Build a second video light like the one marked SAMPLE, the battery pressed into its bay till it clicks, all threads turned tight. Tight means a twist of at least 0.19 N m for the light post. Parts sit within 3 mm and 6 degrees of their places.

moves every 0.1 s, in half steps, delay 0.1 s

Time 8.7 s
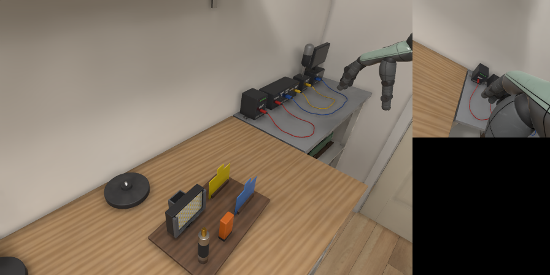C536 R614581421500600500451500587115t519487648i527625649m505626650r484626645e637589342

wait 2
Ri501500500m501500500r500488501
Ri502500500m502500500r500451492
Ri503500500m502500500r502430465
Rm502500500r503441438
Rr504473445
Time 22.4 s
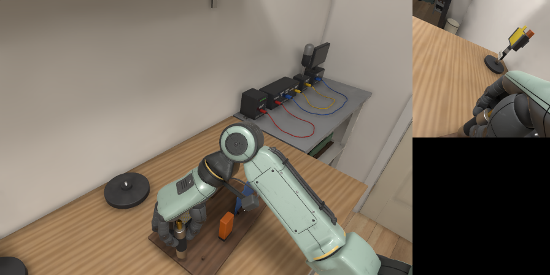C536 R486628336500600500402500479015t520539648i530573649m507575650r486551567e575607295

R397488510500510502500
R400488522501510502500
R403488535501512502500
R408488550501512502500
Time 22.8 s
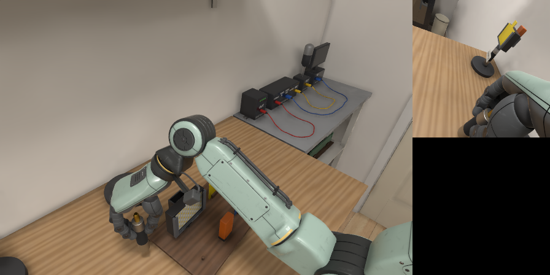C536 R464626339501600500401501487015t520539649i531573649m507575650r486552568e560600301

R417490565501510502500
R430492578501510504500
R446492590501510504500
R460492597501512502500
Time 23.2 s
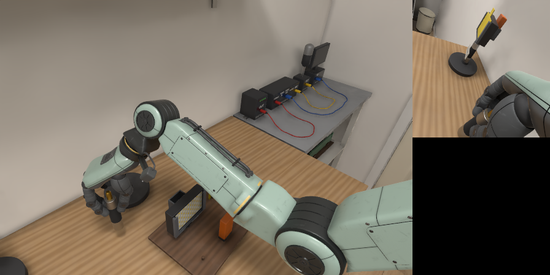C536 R446625354501600499400501495015t520539649i531573649m508575650r486552568e545590311

R471494604501512502500
R481496605501510502500
R492498605501510502500
R498498596501510502500
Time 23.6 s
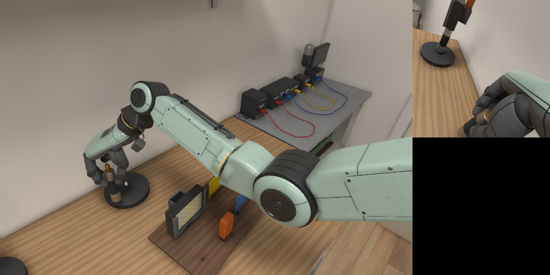C536 R440624376501600499400501502015t520539649i531573649m508575650r486552568e536576324

R501500581504508501500
R504504561504506501500
R505510540501506502500
R504510526
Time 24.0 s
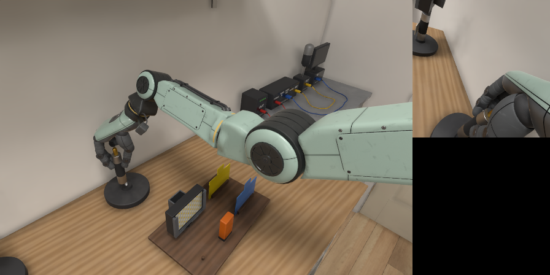C536 R440625392500600499400500508015t520539649i531573649m508575650r486552568e533563335

hold
hold
hold
hold
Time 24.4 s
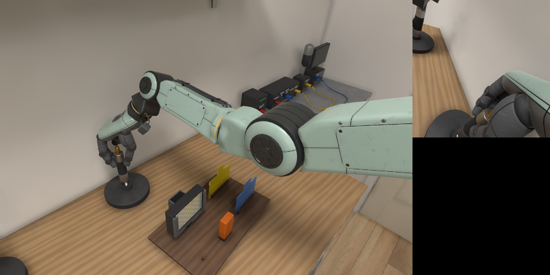C536 R441626394500600499400500509015t520539649i531573649m508575650r486552568e533561337

R500506498502500499500
R502514499
R502516499
R502512500
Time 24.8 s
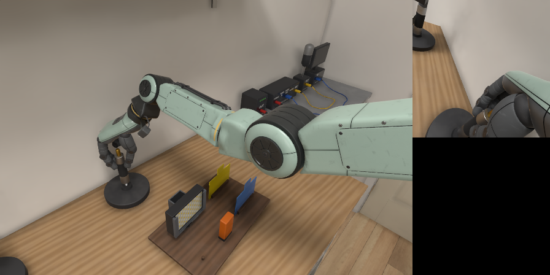C536 R441628394500600500400500509015t520539649i531573649m508575650r486552568e533562336

R500510500
R500508500
R500504500
hold
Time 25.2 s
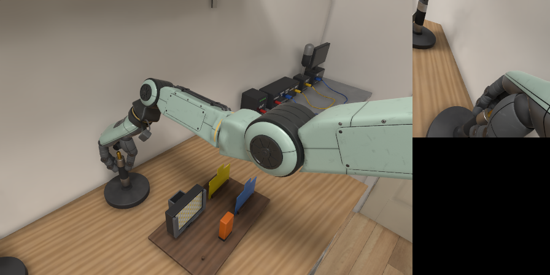C536 R441630394500600500400500509015t520539649i531573649m508574650r486552568e533561337

hold
R498500501500504500500
R497502503500510500500
R497500503500528500500
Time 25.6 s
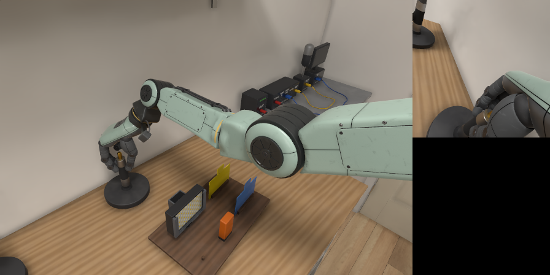C536 R441630394500600500401500511015t520539649i531573649m508574650r486552568e533562336

R498500501500546500500
R498502501502554500500
R499502504502556500500
R499502504502558500500
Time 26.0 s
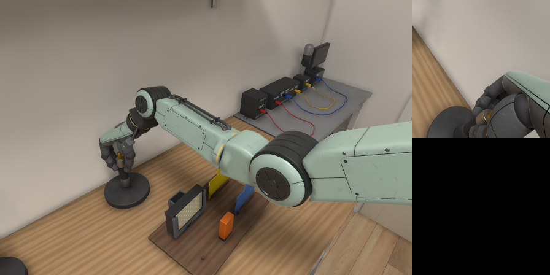C536 R441630394500600500410500543015t521539649i531572649m508574650r486552568e535571330

R499502504502558500500
R499502504500558500500
R501502504500558498500t501531487m499482491
R501502504502558499500
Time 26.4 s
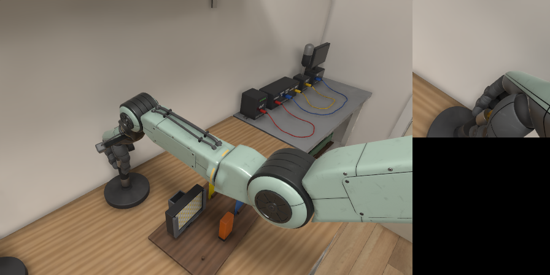C536 R441631394500600499437500578015t521539649i531572649m508574650r486552568e533574323

R501502504502558499500
R501500504502558499500
R503500505500554498500
R503500503500546500500
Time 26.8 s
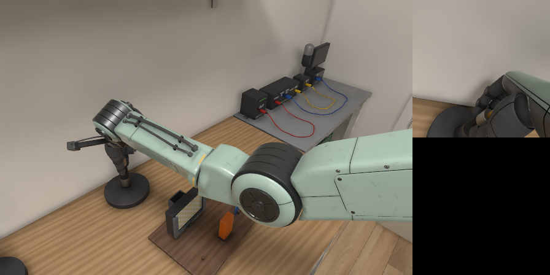C536 R441631394500600500475500597015t520539648i531572649m507573649r486552568e526569320

R503500503502540499500
R503500503500528498500
hold
hold
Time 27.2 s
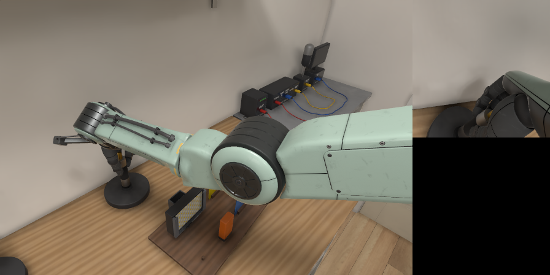C536 R440631394500600500500500600015t520539648i531572649m507573649r486552568e519559321

R504500501t500529489i498489496m500484492
R503502503500498498500t500513496i499495498m501493497
R503502503500488498500t500499500i499500500m500499500
R504502501500476500500i500501500m500501500
R504502501500460500500i500501500
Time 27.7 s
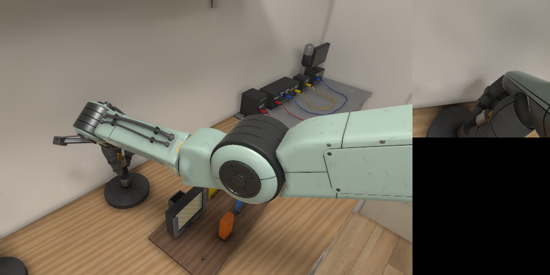C536 R440631394500600500496500600017t521537649i531573649m507574650r486552568e519559321

R504502501500446500500t499500500i500501500m500501500
R502502500500438500500t499499500i500502500m500502500
R501500502500438500500t499495499i500506500m500506500r500499502
R501500502500440502500t499494499i500507500r500498506
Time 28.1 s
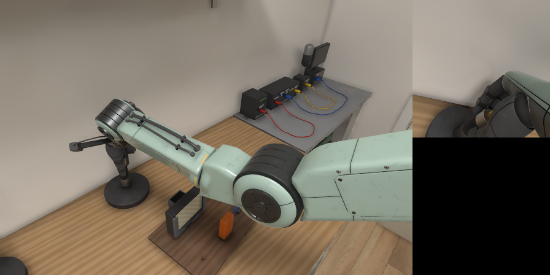C536 R441631394501600500460500592021t521535649i531575649m507575650r486552568e528571320

R500500500500442502500t499496499i500505500m501504500r500497508
R500502498500442502500t499499500i500501500r500498508
R500500500498442501500r500499506
R501500502498442500500
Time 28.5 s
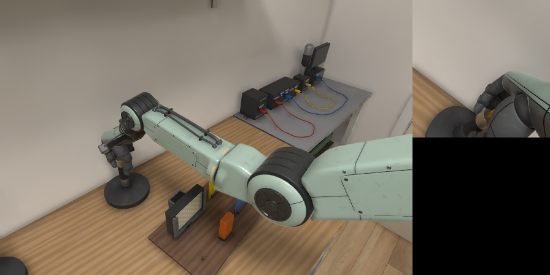C536 R441631394501600501425500566032t520530648i531581649m508581650r487549576e534574324

R500498502500442502500r500500502
R500500500500444502500
R502500500498448501500
R500498500498458501500
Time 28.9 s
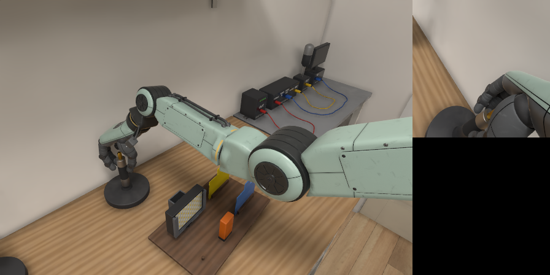C536 R441631394501600501404500528031t519530648i531581649m508581650r487549579e534568332

R502498500500478502500
hold
hold
hold
